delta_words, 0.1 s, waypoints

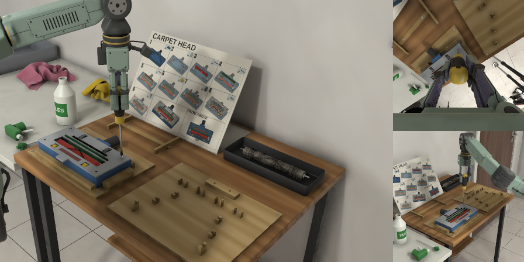R -177 486 1029, 0 100 0, 20 0 -98, 31. Base. Camera 706, 2 48 87, 100 -4 0

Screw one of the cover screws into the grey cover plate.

R up 1 ccw 53 close 9
